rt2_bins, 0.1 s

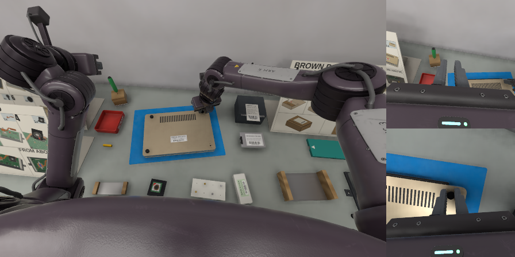R 591 9 47, 29 13 -95, 42 -91 0, 14. L 500 332 332, 78 8 -62, 10 -99 0, 14. Base. Camera 124 8 639, 52 5 -85, 9 -100 0

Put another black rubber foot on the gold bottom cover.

0 128 128 127 128 128 128 255 128 128 128 128 128 128 222 128 128 128
